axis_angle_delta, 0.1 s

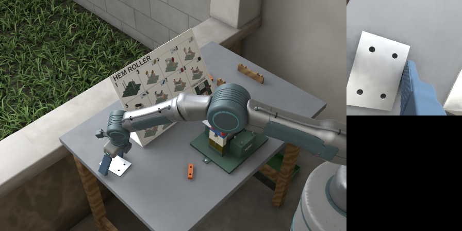R 716 420 17, 32 -5 -95, 29 -95 14, 80. Base. Camera -177 817 1189, 56 -42 -72, -62 -78 -3

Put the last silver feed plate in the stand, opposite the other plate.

position: 0.0 0.0 0.0; gripper: 4.0
base: 0.0 0.0 0.0
